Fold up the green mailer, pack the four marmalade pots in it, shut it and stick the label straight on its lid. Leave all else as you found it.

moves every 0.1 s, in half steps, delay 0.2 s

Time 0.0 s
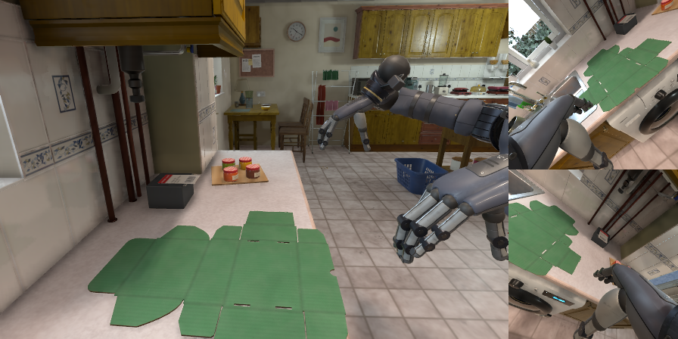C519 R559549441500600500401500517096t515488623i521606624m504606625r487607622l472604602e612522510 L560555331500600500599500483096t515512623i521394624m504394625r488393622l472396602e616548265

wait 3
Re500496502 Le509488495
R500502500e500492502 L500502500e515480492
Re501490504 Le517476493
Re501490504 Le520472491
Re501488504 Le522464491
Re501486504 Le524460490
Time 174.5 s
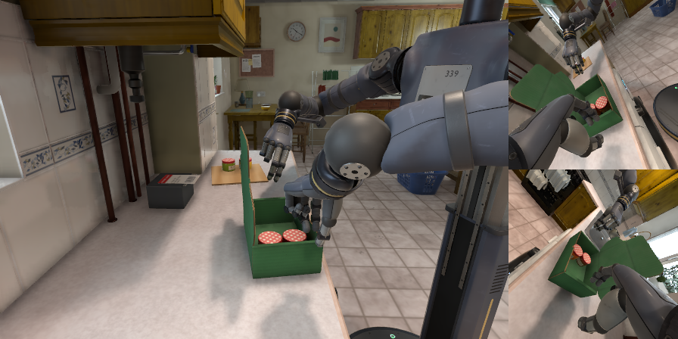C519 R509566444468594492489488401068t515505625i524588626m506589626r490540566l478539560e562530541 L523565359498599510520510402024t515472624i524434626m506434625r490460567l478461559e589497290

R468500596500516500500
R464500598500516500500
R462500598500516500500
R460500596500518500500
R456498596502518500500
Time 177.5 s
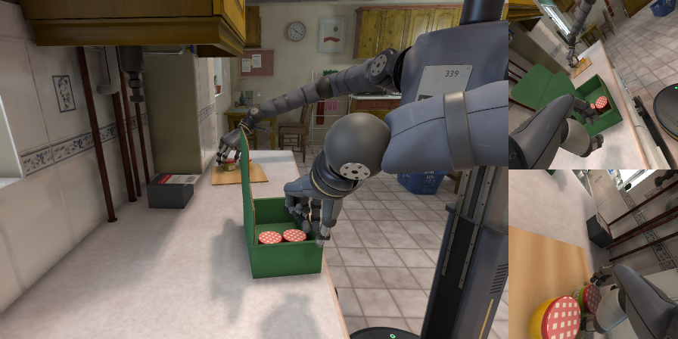C519 R471588532469595510440488421068t515505625i524588626m506589626r490540566l478539560e572516550 L523565359498599510520510402024t515472624i524434626m506434625r490460567l478461559e589497290

R502498498t500504500i500496500m500496500
Rm500495500
Rt500505500i500495500m500495500
Rt500504500i500495500m500495500
Rt500504500i500495500m500495500
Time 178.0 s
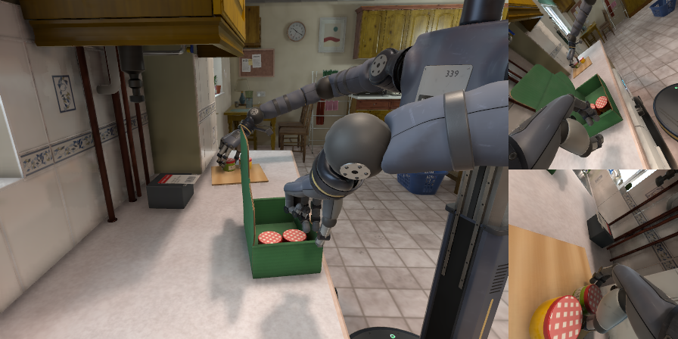C519 R471588532469595510440488421060t515509625i524584626m506584626r490540566l478539560e572516550 L523565359498599510520510402024t515472624i524434626m506434625r490460567l478461559e589497290

Rt500504500i500495500m500494500
Rt500504500i500495500m500494500
Rt500499500i500495500m500494500
Rt500504500i500499500m500498499
Rt501512498i499497499m500496498r500501498l500500498
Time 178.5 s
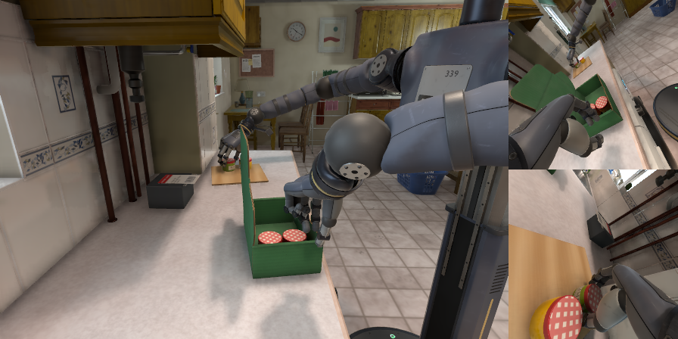C519 R471588532469595510440488421051t515512625i524577626m506577626r490540566l478539560e572516550 L523565359498599510520510402024t515472624i524434626m506434625r490460567l478461559e589497290

Rt501520497i499495499m500495498r500500497l501500497
Ri499493499m500493498
Rt501518498i499490499m500490498r500500497l501501497
Rr500500497
Rl500500498
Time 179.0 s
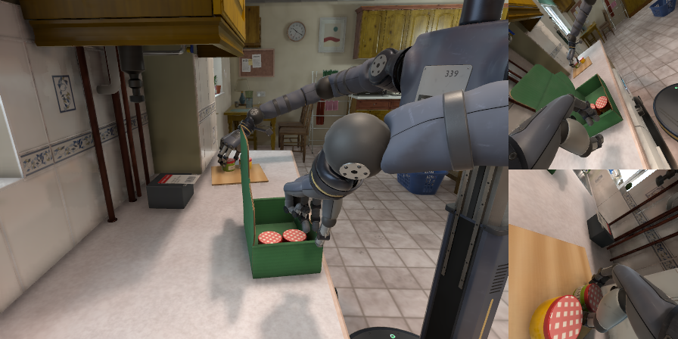C519 R471588532469595510440488421048t515515624i524578625m506578625r490540562l479540557e572516550 L523565359498599510520510402024t515472624i524434626m506434625r490460567l478461559e589497290

Rt501518497r500500497l500500498
hold
Rr500501497l500501498
hold
R500494500l500501498
R500466500
R500436500r500501499
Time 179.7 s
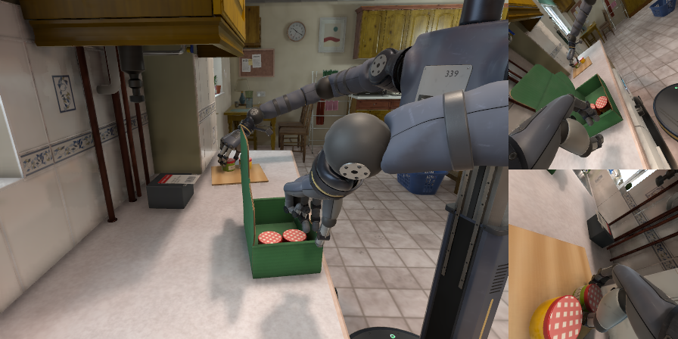C519 R471588532469595510440488421048t515514624i524577625m506577625r490541557l478541552e572516550 L523565359498599510520510402024t515472624i524434626m506434625r490460567l478461559e589497290

R502428498502498500500
R504438492500496500500
R511448479500494500500r499501499
R518456461500492500500
R528466442500490500500
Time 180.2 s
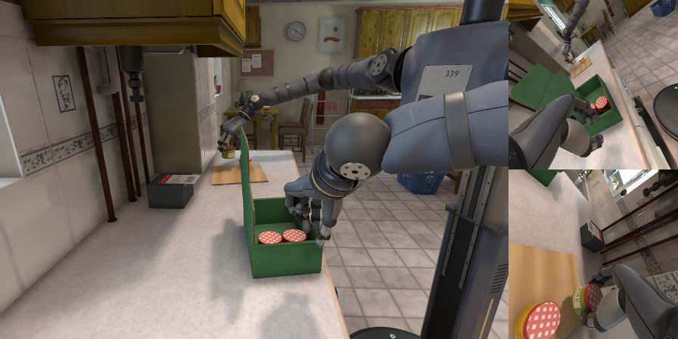C519 R472571530469595509442489419048t515514624i524577625m506577625r490542556l478541551e574506552 L523565359498599510520510402024t515472624i524434626m506434625r490460567l478461559e589497290

R532472432500490500500
R523484453
R509494483
hold
hold
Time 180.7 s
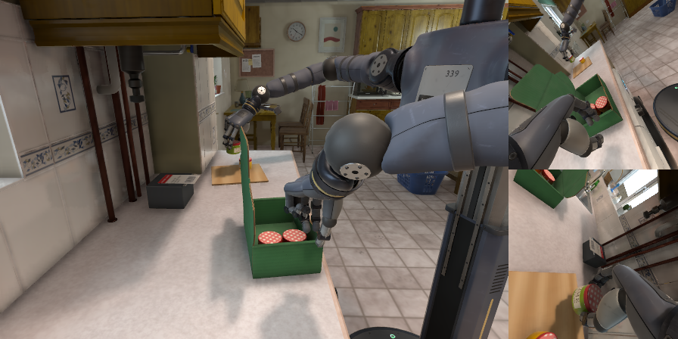C519 R478566518468594508447489416048t515514624i524577625m506577625r490542556l478541551e577498553 L523565359498599510520510402024t515472624i524434626m506434625r490460567l478461559e589497290

hold
R528496466500492500500
R556496429500486500500
R567496416500484500500
R563496416500484500500
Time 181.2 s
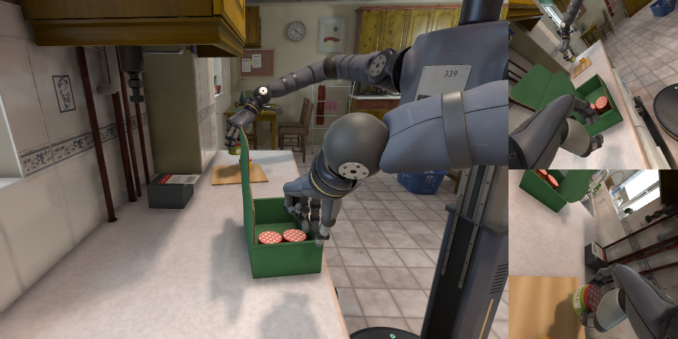C519 R483566511468595506451489413048t515514624i524577625m506577625r490542556l478541551e578493553 L522565359498599510520510402024t515472624i524434626m506434625r490460567l478461559e589497290

R557498415498484500500
R551498415498484500500
R545498417500484500500
R543498414500484500500
R539498412498484500500
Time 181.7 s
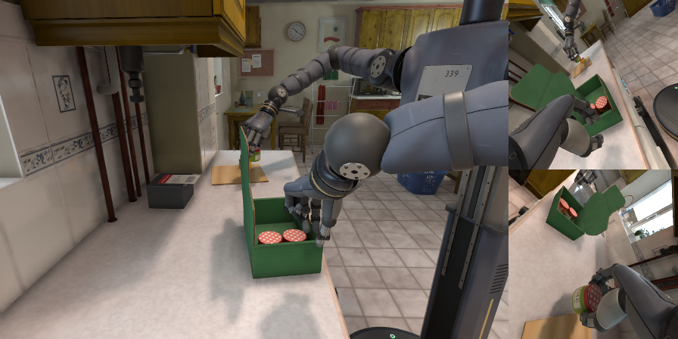C519 R499565488467594501465489407048t515514624i524577625m506577625r490542556l478541551e579488553 L523565359498599510520510402024t515472624i524434626m506434625r490460567l478461559e589497290

R535498412498484498500
R531500414500484500500
R525498415500484500500e479626487
R519498415498484500500
R515498413498484500500
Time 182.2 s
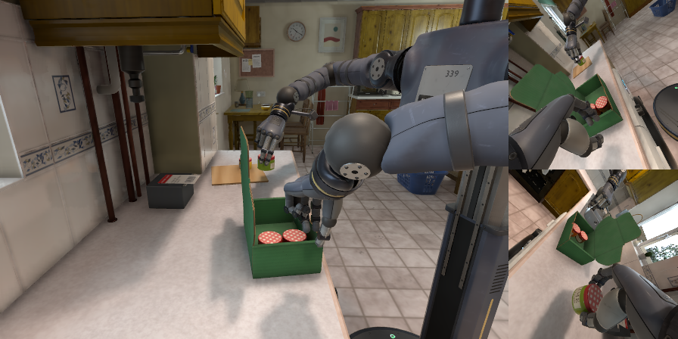C519 R508565464468595496479489403048t515514624i524577625m506577625r490542556l478541551e574511552 L523565359498599510520510402024t515472624i524434626m506434625r490460567l478461559e589497290

R511500413500484500500t500518497r500501500
R505498412500484500500
R501498412500484500500
R497500410500484500500
R494502407500484500500
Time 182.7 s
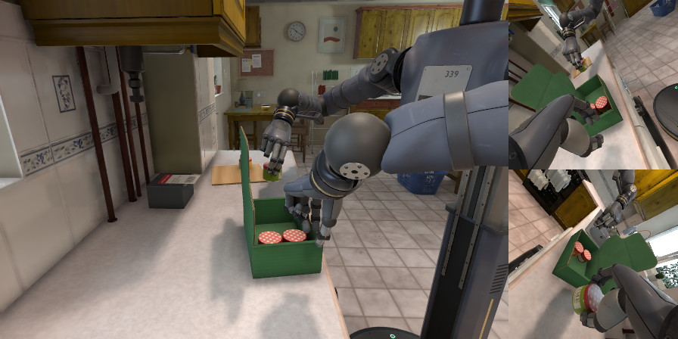C519 R510565439469595491494488401048t515514624i524577625m506577625r490543556l478541551e560538536 L523565359498599510520510402024t515472624i524434626m506434625r490460567l478461559e589497290

R492504405498484500500
R491508409498484502500
R489514417500484502500
R480536433500486500500
R473558450498488500500
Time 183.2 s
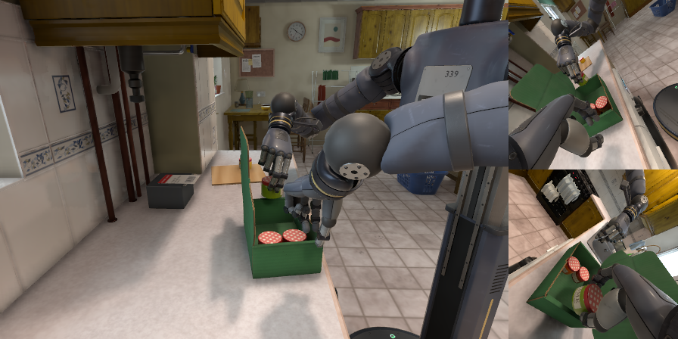C519 R508567414470594486510489401048t515514624i524577625m506577625r490543556l478541551e546550514 L523565359498599510520510402024t515472624i524434626m506434625r490460567l478461559e589497290

R478566473
R486562493
R494554502
R500546502
R502534502
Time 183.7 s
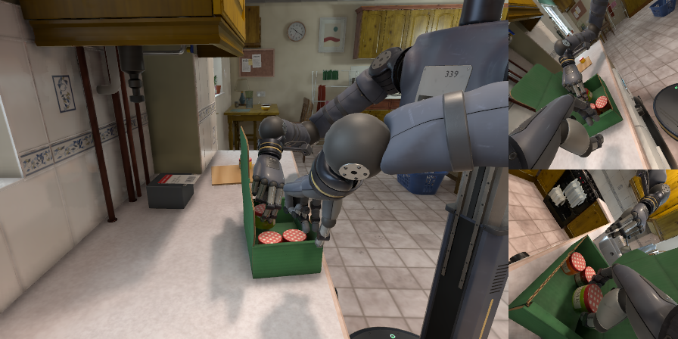C519 R503583407471594484515488402048t515514624i524577625m506577625r490543556l478541551e547555506 L523565359498599510520510402024t515472624i524434626m506434625r490460567l478461559e589497290

R500522500
R500512500
R502504500502500500500t500514498i500493499m500493498
Rt500505500i500498500m500498500
Rt500499500i500501500m500501500
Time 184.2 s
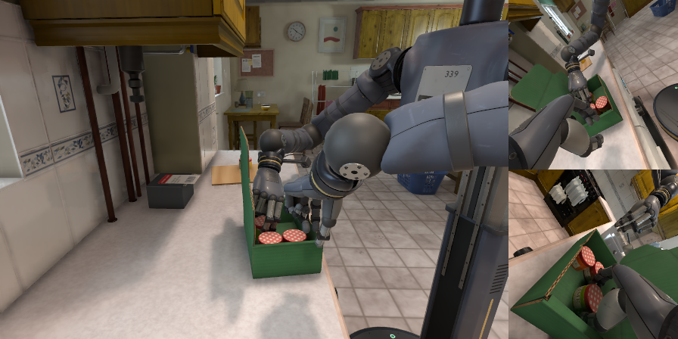C519 R503589407471594484515488402048t514514624i524577625m506577625r490543556l478541551e548557506 L523565359498599510520510402024t515472624i524434626m506434625r490460567l478461559e589497290

Rt501498500i500503500m500502500
Rt501497500i500504500m500503500
Rt500496500i500504500m500504500
Rt500497500i500504500m500506500r500498503l500499502
Rt500499500m500506500r500497504l501498506
Rt500501500r500498506
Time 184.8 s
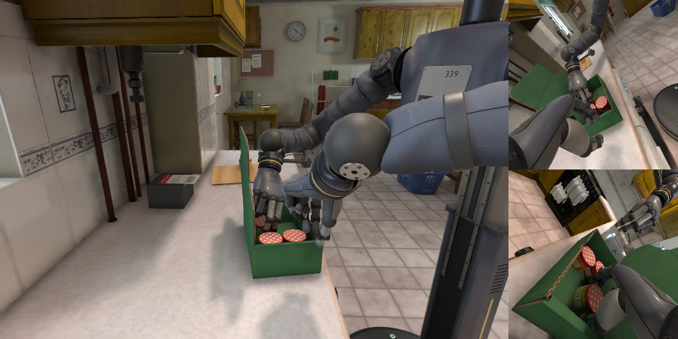C519 R503589407471595485515489402058t515509624i524582626m506581626r490543557l478541552e548557506 L523565359498599510520510402024t515472624i524434626m506434625r490460567l478461559e589497290

Rl500500502
Rm500502499r500500502l500500502
Rm500501499r500500502
Rr500500502l501499503
R502492500r500500502l501500502
R516458503m500499501r500500502
